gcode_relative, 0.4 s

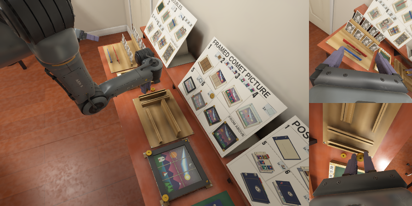R 380 -148 88, 0 1 -100, -100 -9 0, 23. L 394 327 172, 80 -26 -53, -8 -94 34, 94. Base. Camera -54 -654 807, 44 45 -78, 71 -70 -1

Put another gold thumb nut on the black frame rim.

T1 G91 G1 X-19.1 Y-94.1 Z0.3 A0.0 B0.0 C15.9 S16.3
